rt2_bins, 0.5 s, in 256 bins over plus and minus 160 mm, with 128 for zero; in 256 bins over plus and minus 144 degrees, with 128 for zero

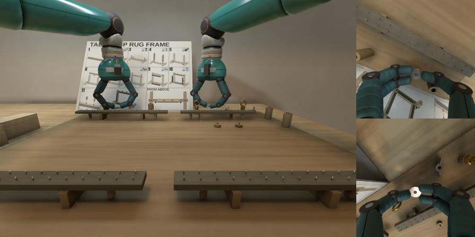R 687 -102 31, 0 0 -100, -50 -87 1, 14, tips 0 -17 130, 12 13 131, -12 13 131. L 677 191 31, 0 0 -100, -41 91 0, 15, tips 0 18 130, 12 -13 130, -12 -14 131. Base. Head 0 15. Camera 186 0 132, 96 0 -27, 0 -100 0

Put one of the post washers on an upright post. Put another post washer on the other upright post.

0 81 117 185 128 128 135 255 128 128 128 128 128 128 128 128 128 95 120 181 128 128 128 255 128 128 128 128 128 128 128 128 128 128 128 128 128 128
